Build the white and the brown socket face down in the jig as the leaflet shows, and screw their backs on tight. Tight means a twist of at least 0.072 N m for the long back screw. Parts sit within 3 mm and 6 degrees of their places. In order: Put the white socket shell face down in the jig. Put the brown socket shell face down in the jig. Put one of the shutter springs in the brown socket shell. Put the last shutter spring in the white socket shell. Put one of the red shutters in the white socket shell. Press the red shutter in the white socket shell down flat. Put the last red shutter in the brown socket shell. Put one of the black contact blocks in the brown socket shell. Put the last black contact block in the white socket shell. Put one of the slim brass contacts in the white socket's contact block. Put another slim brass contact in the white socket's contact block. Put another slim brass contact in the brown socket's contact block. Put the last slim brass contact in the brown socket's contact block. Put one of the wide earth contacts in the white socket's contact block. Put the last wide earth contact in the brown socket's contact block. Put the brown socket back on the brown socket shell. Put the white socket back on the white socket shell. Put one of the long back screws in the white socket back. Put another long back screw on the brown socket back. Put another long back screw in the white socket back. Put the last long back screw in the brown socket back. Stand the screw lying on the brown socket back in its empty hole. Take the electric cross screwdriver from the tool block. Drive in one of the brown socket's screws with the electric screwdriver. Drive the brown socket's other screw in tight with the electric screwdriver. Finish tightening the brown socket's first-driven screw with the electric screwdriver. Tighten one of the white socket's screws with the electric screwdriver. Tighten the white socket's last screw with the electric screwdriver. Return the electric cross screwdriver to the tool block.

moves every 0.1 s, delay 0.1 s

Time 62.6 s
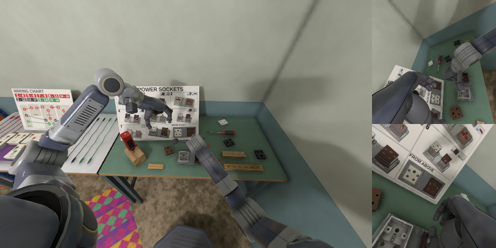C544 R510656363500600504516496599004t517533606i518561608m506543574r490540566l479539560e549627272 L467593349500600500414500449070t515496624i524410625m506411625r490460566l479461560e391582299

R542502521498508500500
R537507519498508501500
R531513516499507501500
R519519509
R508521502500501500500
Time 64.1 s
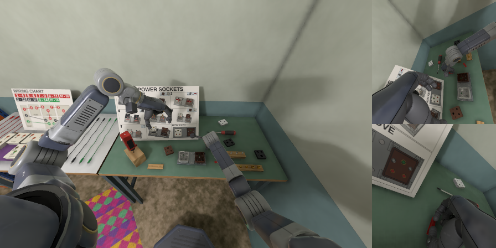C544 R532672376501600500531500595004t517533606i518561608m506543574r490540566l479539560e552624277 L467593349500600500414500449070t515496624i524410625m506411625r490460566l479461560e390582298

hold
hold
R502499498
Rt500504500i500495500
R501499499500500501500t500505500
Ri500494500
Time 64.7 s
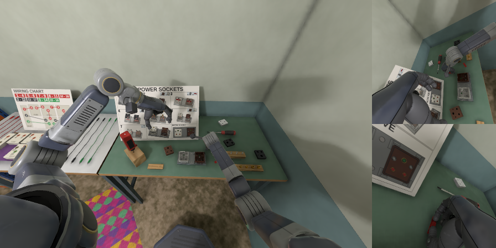C544 R532673376500600500531500595003t517534606i518560608m507543574r490540566l479539560e552624277 L467593349500600500414500449070t515496624i524410625m506411625r490460566l479461560e390582299

R501499499t500499499i500498498
Rt501501498i501496497m500500498r500501498l500500498
Rm500500497r500500497
Rt501503498m500500497l500500497
Rt500504498m500500497r500500497
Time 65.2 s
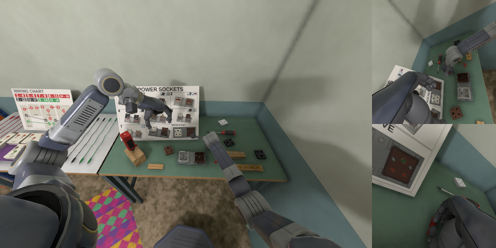C544 R532673376500600500531500595001t518534606i519557608m507543572r491540564l479539558e552624277 L467593349500600500414500449070t515496624i524410625m506411625r490460566l479461560e390582299

Rm500500497r500500497l500500498
Rm500500497l500500498
Rm500500497r499501498l500501498
R501498499
R501494499
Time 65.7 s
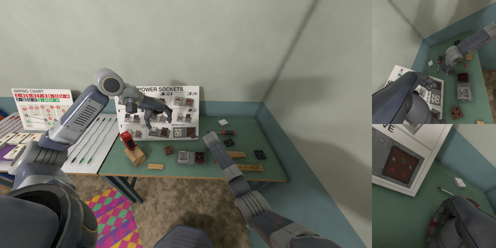C544 R532673376500600500531500595001t518534606i519557608m507544567r490540561l479540555e552624277 L467593349500600500414500449070t515496624i524410625m506411625r490460566l479461560e390582299

R500488498r500501499l500500499
R496480496
R492475493501498500500e503499501
R488478490501486500500
R485485488501473500500
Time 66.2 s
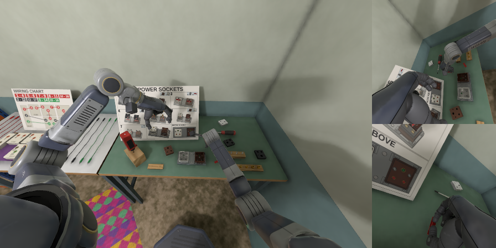C544 R530665375500600501530500595001t518534606i519557608m507544566r490541559l478540553e553624276 L467593349500600500414500449070t515496624i524410625m506411625r490460566l479461560e390582298

R481490485501466500500
R477491483502465501500
R475491482502464501500
R474492482502464501500
R474493481501464501500
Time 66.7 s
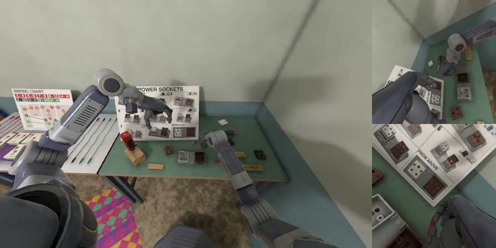C544 R519659367499600503471497596001t518534606i519557608m507544566r490541559l478540553e557627271 L467593349500600500414500449070t515496624i524410625m506411625r490460566l479461560e390582299

R475494480501464501500
R475495481501464502500
R474496481501464502500
R474496482501464502500
R475498482500464502500
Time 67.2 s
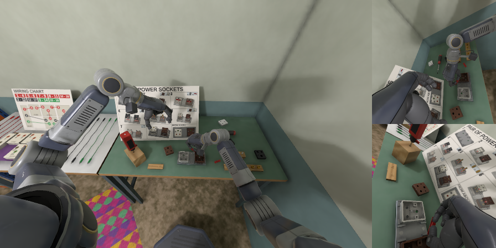C544 R504656357495600504417494556001t518534606i519557608m507544566r490541559l478540553e560625275 L467593349500600500414500449070t515496624i524410625m506411625r490460566l479461560e390582299

R477502483500465501500
R480507486500469501500
R487515490500482501500
R495521495500494501500
R499515497
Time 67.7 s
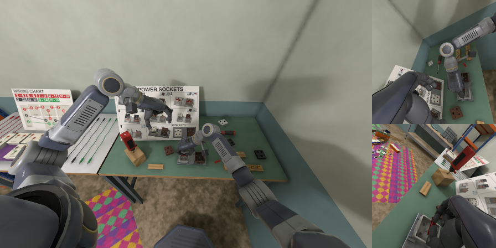C544 R492659350492600500400492504001t518534606i519557608m507544566r490541559l478540553e556618284 L467593349500600500414500449070t515496624i524410625m506411625r490460566l479461560e391582298

hold
hold
hold
R501504499
R501508499
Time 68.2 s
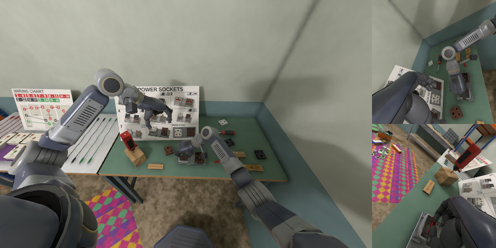C544 R492663349491600500400491503001t518534606i519557608m507544566r490541559l478540553e556619283 L467593349500600500414500449070t515496624i524410625m506411625r490460566l479461560e390582299

R501509499
R501508500
R500505499
R500501499
R501500499501500500500
